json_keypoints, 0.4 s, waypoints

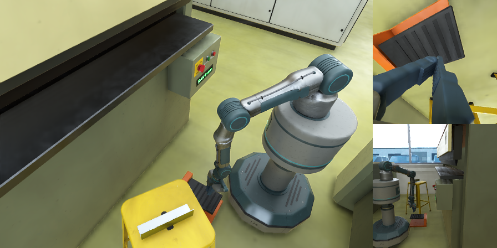R 298 304 229, 11 12 -99, -75 66 0, 0. Camera 118 1001 1509, 32 -61 -72, -85 -52 6
{"arm": {"points": [285.3, 288.6, 346.9, 305.7, 297.0, 228.5, 290.6, 310.1, 228.5]}}

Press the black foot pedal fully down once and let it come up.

{"arm": {"points": [285.3, 288.6, 311.6, 305.9, 297.0, 193.2, 290.8, 310.1, 193.2]}}
